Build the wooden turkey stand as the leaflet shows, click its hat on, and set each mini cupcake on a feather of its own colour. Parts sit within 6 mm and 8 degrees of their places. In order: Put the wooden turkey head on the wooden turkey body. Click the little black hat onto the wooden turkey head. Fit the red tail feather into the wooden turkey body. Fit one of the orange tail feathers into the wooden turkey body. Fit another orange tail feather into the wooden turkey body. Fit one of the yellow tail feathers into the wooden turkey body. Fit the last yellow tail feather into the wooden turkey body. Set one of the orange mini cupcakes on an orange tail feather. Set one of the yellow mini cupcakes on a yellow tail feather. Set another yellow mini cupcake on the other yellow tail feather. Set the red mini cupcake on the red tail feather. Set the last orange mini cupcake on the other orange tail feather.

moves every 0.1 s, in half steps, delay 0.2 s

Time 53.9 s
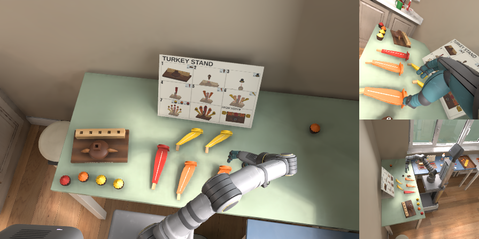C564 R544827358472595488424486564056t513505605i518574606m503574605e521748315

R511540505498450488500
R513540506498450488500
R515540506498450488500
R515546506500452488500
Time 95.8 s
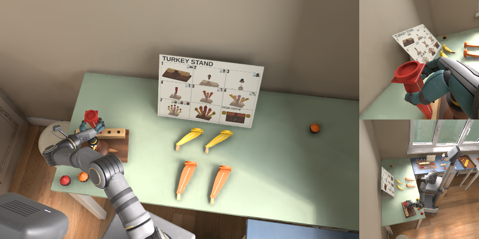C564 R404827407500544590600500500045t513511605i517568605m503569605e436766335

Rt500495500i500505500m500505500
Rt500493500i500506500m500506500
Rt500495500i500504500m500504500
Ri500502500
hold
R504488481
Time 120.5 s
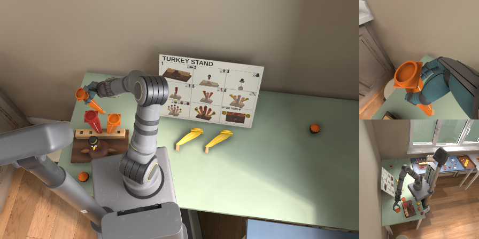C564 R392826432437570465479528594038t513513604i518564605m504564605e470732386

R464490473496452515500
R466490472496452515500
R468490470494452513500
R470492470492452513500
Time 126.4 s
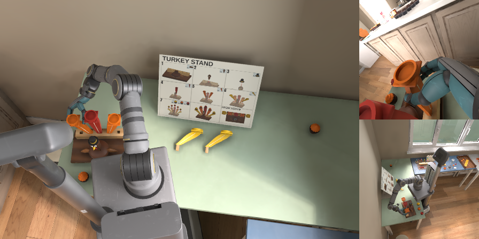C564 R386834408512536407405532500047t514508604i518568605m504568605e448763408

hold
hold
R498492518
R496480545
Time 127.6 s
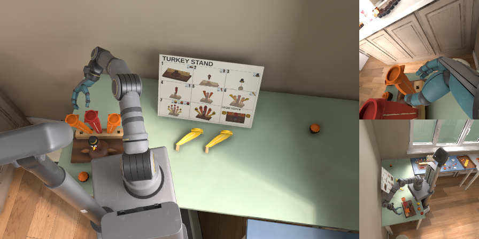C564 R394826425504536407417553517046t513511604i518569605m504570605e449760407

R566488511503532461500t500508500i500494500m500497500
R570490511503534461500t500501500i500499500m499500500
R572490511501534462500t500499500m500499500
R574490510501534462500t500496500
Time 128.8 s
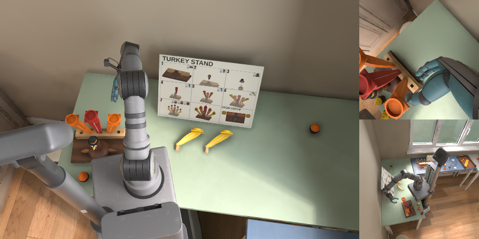C564 R429822430472542414484586548044t513511604i518567605m503568605e458737394

R585498499494542471500
R587500498494542471500
R588502496494542473500
R588502494492542473500
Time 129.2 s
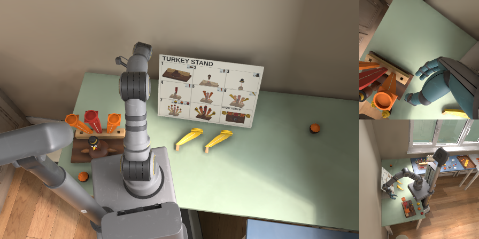C564 R442822430459545421510588546044t513511604i518567605m503568605e460734390

R588504492490542473500
R589504490491542475500
R589506488491544475500
R591506486491544475500
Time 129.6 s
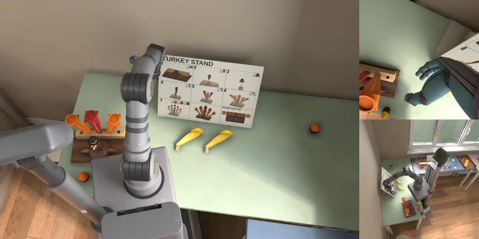C564 R456823429448548430533587536044t513511604i518567605m503568605e462732388

R589508484491544475500
R590510482488542473500
R588510480488542473500
R588512478490544473500
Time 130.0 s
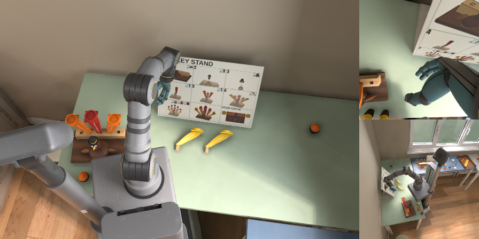C564 R468824427440552440550584523044t513511604i518567605m503568605e464732387

R588512478490544473500
R588514476490544473500
R585514474490542473500
R583516473490542473500
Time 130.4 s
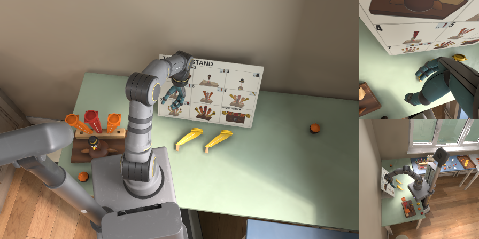C564 R482826424434559452565576504044t513511604i518567605m503568605e466732388

R583516471490542473500
R583518469490542473500
R581518469492542471500
R578518467492542471500
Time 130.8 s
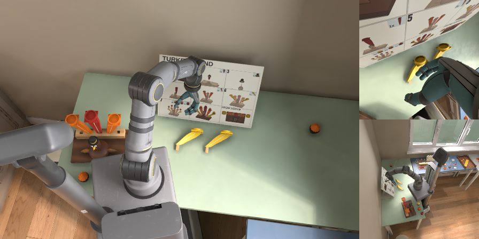C564 R498830419434567467575564480044t513511604i518567605m503568605e468734389

R576518468492542471500
R574518468492540471500
R572518468494540471500
R570520468496540468500
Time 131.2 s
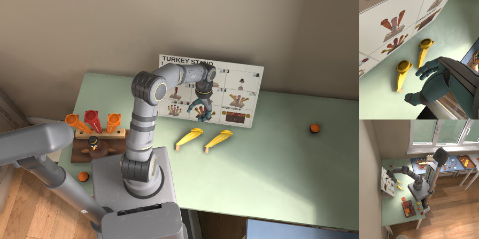C564 R509833415438575477577552462044t513511604i518567605m503568605e470736391

R568520469496542468500
R564520469496542468500
R562522469498540468500
R560524468497540466500
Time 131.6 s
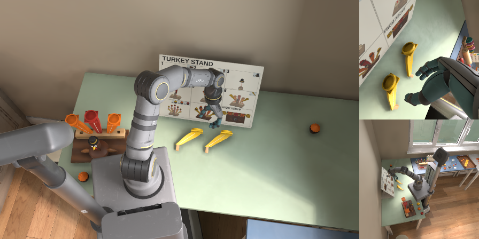C564 R520836410448585488573537443044t513511604i518567605m503568605e472739393

R558528468497540466500
R555536470497540466500
R545550474498536470500
R533566477499530474500
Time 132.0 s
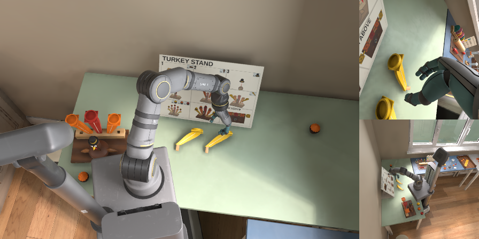C564 R530841405463593497564524427044t513511604i518567605m503568605e473743397

R518560485500520482500
R509540491
R502516498
hold
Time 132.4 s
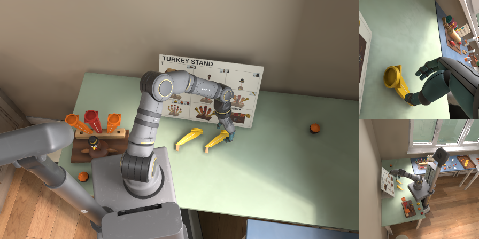C564 R535851403474597502556516419044t513511604i518567605m503568605e474750401

hold
R494526499
R490552499500502500500t500502500i500498500m500497500
R486570498t500504500m500499500
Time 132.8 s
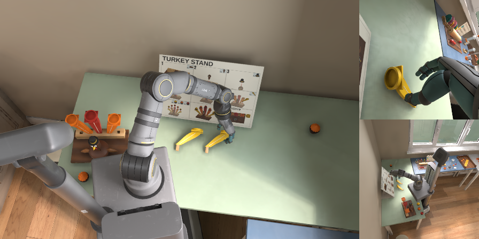C564 R535852403474597502556516418044t513511604i518567605m503568605e474751401

R486566500t500502500m500498500
R488546502t500505500i500497500m500498500
R494524501t500499500i500499500m500499500
Rt500499500
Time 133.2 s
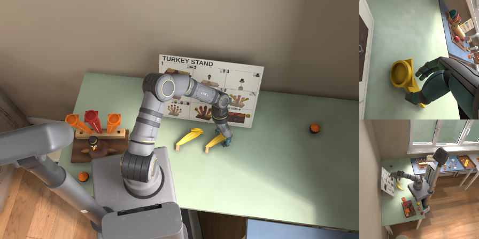C564 R533863402474597502555516418038t513515605i518565605m504565605e475757404

Rt500502500i500498500m500497500
Rt500505500i500495500m500495500
Rt500505500m500495500
Rt500505500i500495500m500495500
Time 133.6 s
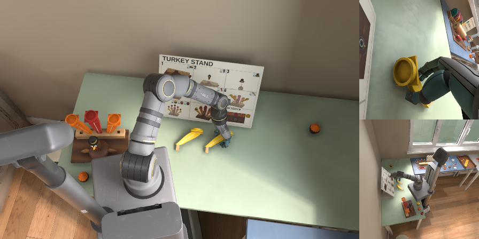C564 R533863402474597502555516418033t513517605i518562605m504562605e476757404

Rt500504500i500495500m500495500
Rt500504500i500495500m500495500
Rt500499500i499500500m500495500
Rt500501500i500499500m500499500
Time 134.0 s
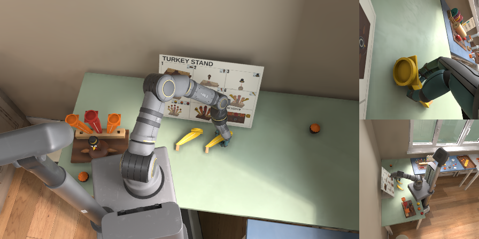C564 R533863402474597502555516418025t513519605i518558606m504557606e476757404

Rt500508498i500496499m500499499
Rt501515497i500492498m500498499
Rt501517495i500490497m500496498
Rt501515496m500495498
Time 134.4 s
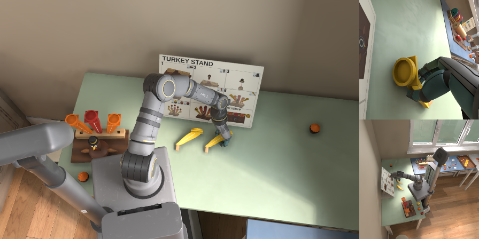C564 R533863402474597502555516418024t513520604i518557605m504557605e476757404

Rt501515496i499489497m500494498
hold
hold
R491468505501494504500
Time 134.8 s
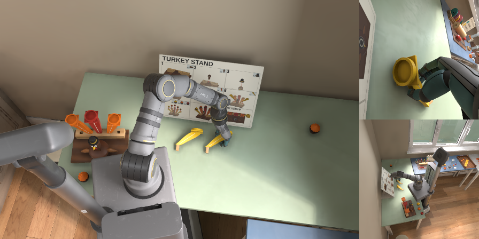C564 R533863402474597502555516418023t513521604i517557605m503556605e476757404

R481438509501488508500
R464416517502476516500
R448416521503468522500
R439426526505460526500
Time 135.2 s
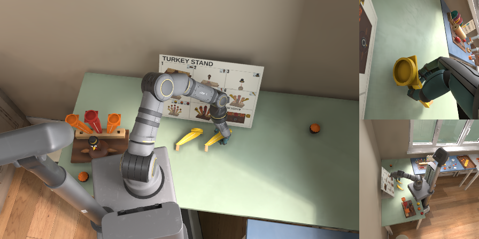C564 R530856403471596501559519421023t513521604i517557605m503556605e473751402

R435438529506458527500
R435450529506456527500
R435458529504456528500
R433462529504456528500
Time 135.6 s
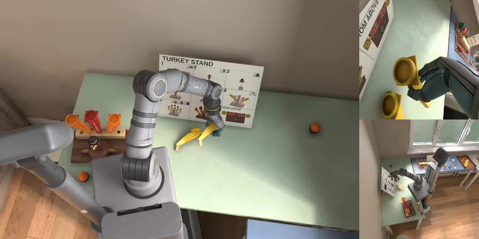C564 R520845408458591496572530437023t513521604i517557605m503556605e469740395

R431464529506458527500
R427468530506458529500
R427470528506458529500
R425472528506458529500
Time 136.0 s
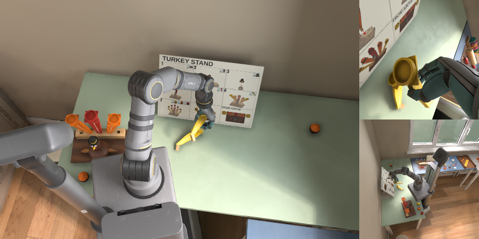C564 R506838413445582485579545459023t513521604i517557605m503556605e467735390

R421474529508458529500
R419478527508458529500
R415480528508458529500
R415482526508458529500
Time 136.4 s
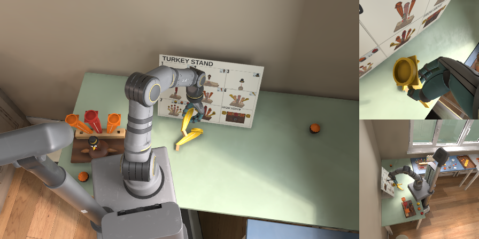C564 R495835416438575476579557478023t513521604i517557605m503556605e465731386

R411486526508460529500
R408488524510460531500
R406492525510460531500
R402496525510460531500
